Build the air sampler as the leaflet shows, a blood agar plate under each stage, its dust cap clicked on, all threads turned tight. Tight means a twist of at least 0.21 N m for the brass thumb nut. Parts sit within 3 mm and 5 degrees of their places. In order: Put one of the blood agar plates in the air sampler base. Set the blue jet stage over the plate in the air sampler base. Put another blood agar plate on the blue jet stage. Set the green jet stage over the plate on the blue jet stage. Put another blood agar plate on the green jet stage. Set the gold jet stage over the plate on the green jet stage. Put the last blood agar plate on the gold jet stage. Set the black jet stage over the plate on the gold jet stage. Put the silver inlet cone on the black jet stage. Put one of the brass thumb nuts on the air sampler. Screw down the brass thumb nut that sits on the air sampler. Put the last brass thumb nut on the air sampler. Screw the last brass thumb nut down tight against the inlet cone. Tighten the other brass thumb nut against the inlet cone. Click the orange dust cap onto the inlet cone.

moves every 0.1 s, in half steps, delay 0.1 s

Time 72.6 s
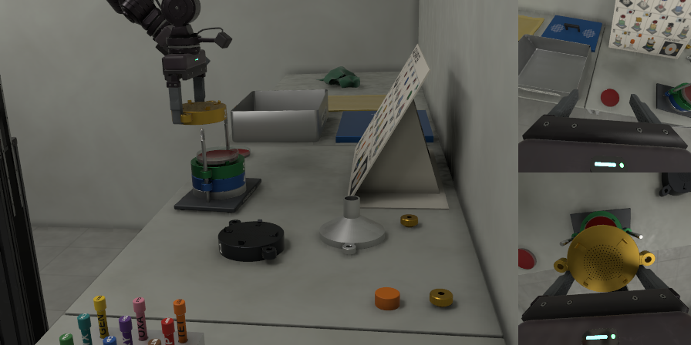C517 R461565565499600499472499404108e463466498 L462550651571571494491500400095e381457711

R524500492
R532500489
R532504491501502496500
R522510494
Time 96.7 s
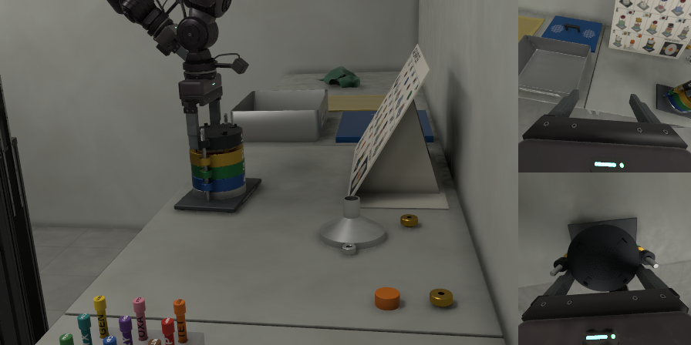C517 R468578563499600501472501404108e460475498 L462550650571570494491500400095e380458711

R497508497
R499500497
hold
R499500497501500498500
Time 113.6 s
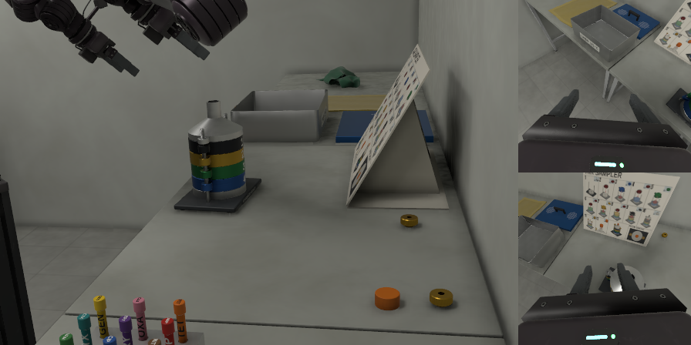C517 R469535579569569522530500405046e484508497 L413550644560570538553500416095e310458641

B499495511
hold
hold
hold
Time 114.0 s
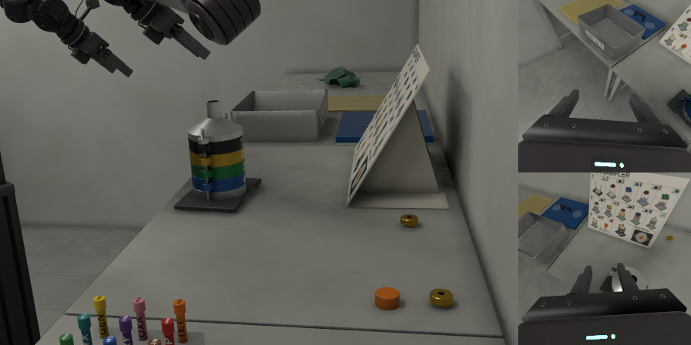C517 R469535580569569524533500406046e485508497 L411550644559570540556500417095e308458639

hold
hold
hold
R500506496e498508501 L500506496e500508500
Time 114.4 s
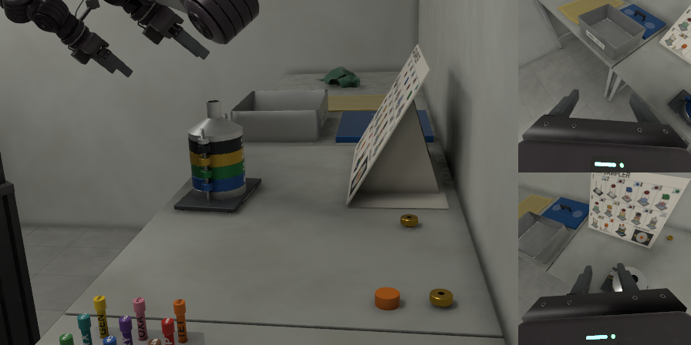C517 R469535580569569524533500406046e485507497 L411550644559570540556500417095e308458639

R499520498e499520503 L499520498e500522500
R500530500e501532502 L500530500e500532500
R500528500e500534500 L499528498e500530500
R501516497e500522500 L501516497e500518500
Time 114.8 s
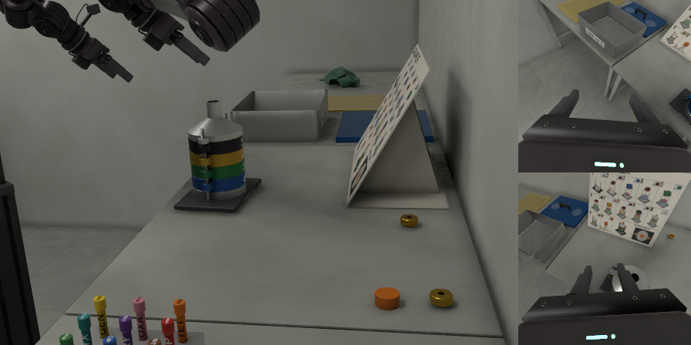C517 R469540580569569524533500406046e485513497 L410555644559570540556500417095e308464639

L500504496
R500500496
hold
hold
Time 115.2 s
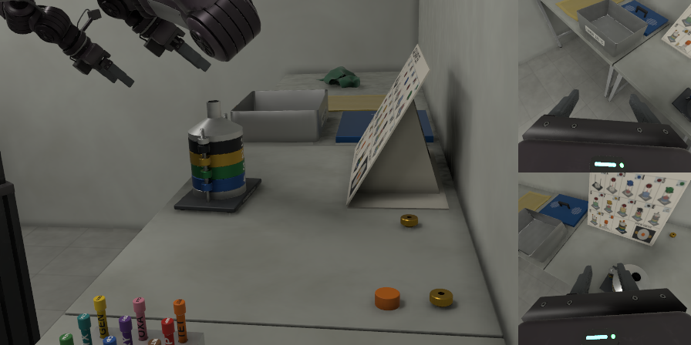C517 R469541580569569524533500406046e485514497 L411556644559570540556500417095e309464639

R503498496
R513492490499504503500
R528486484498510505500
R553490475497518511500 L500498496
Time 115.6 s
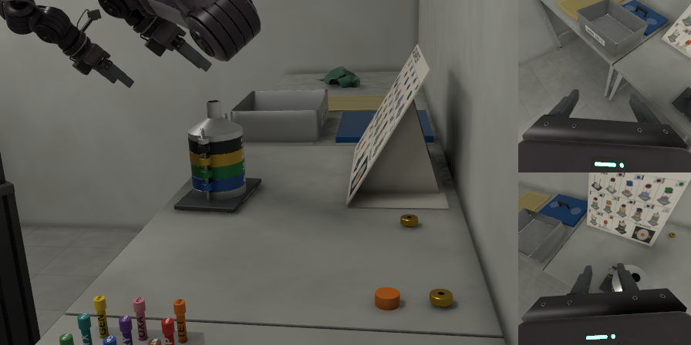C517 R471540579568570522531500405046e484514495 L411557644559570540556500417095e308464639

R575496467497524515500
R590502461498530517500
R596506458497532520500
R595510456499532519500
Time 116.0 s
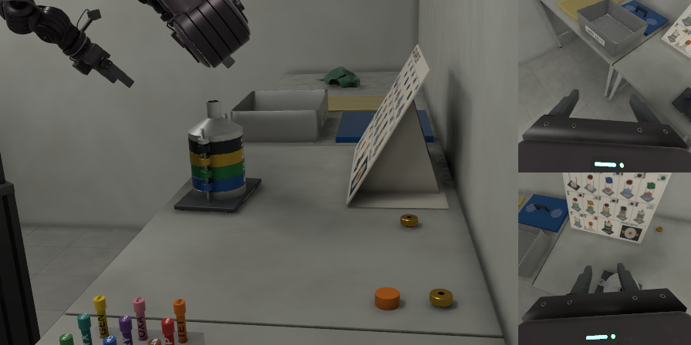C517 R488540572562578508512500401046e477516483 L411556644559570540556500417095e308464639

R592510455501532518500
R589510455501532518500
R587510451502532520500
R584510446504532519500
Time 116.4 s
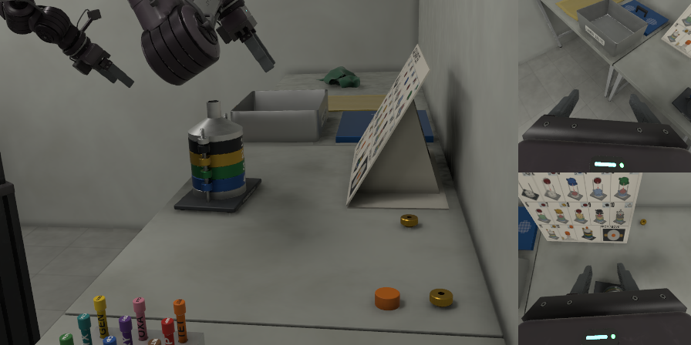C517 R508542563550587494488500401046e466522481 L411557644559570540556500417095e308464639

R581510443504534519500
R578510443505534518500
R576510439508532518500
R571508435508532518500
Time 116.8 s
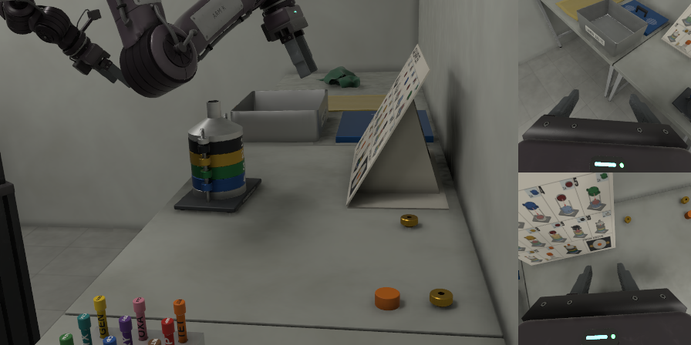C517 R526544550534593487464500407046e459527489 L411557644559570540556500417095e309464639

R567508432508532518500
R566508429509532516500
R564508425511532515500
R562508422513532515500
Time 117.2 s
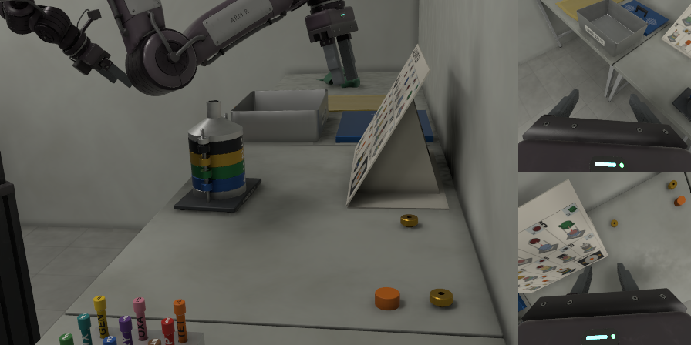C517 R541547535518598487442500418046e461527498 L411557644559570540556500417095e309464639

R559512421513532515500
R556528425512532514500
R555546430513530511500
R544568443511522508500
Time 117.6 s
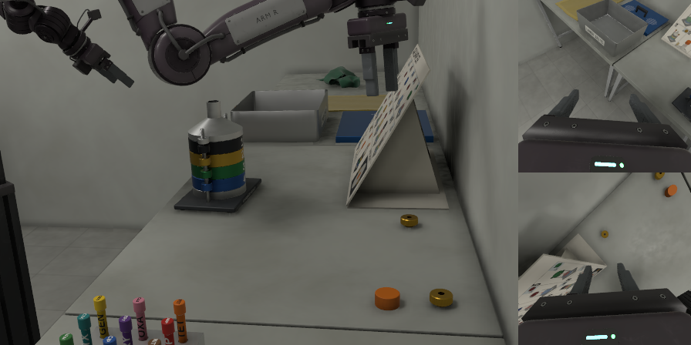C517 R554552518504600495424499435046e469525503 L411556644559570540556500417095e309464639

R532586459507516505500
R518600479504510503500
R507606492
R500608500
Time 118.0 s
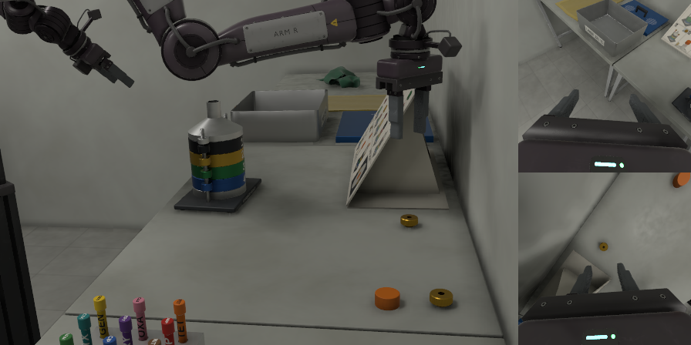C517 R560572510499600500418499443046e471524505 L411556644559570540556500417095e309464639

R499604503
R499590503
R498574501e511492512
R497550499
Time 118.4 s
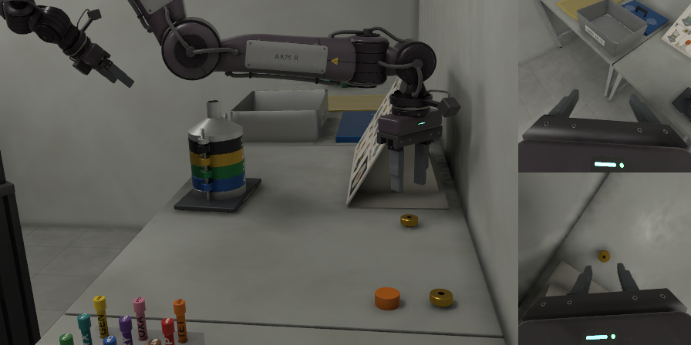C517 R560593510499600500418499443046e472523506 L411556644559570540556500417095e308464639

R497530499
R499512498
hold
R499500498
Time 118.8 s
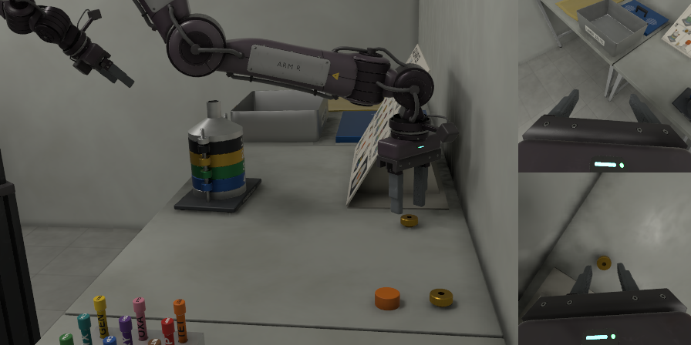C517 R560599510500600500418500443046e473522507 L411557644559570540556500417095e308464639

hold
hold
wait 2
R497498499
R497496502
